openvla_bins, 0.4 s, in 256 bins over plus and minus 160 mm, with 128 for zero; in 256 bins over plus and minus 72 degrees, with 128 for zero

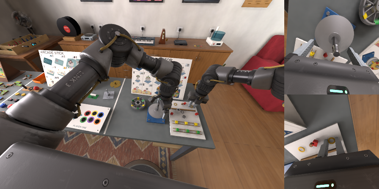R 364 83 692, 0 66 75, 96 21 -19, 23. L 125 94 610, -1 67 74, -14 -73 67, 110. Base. Camera 591, 0 -67 -75

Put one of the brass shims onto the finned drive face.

94 112 98 128 128 128 0 110 80 91 128 129 129 255 128 128 128
